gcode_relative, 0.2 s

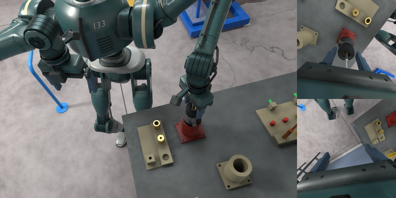R 351 34 300, 0 0 -100, 0 100 0, 110. L 321 397 180, -1 0 -100, -81 -58 1, 60. Base. Camera 709 359 810, -54 -16 -83, -14 99 -9

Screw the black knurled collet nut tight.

T2 G91 G1 X0.0 Y0.0 Z0.0 A0.1 B0.0 C0.2 S59.7
